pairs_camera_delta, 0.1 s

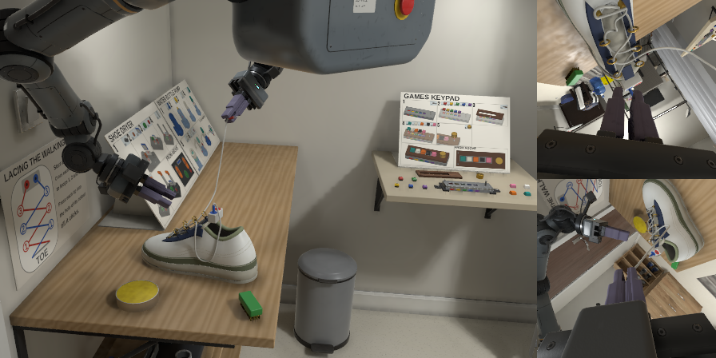R -99 -159 1279, -49 75 -44, 55 66 51, 5. L -230 45 1148, 84 48 24, 34 -82 46, 12. Base. Camera 648, 3 -93 -36

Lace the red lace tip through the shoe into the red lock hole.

R: position x=-9 y=+44 z=+16 rotation rx=+1.7 ry=+1.6 rz=-1.3 grip=-5 | L: position x=+0 y=+0 z=+0 | base forward=+0 left=+0 turn_left=+0.0
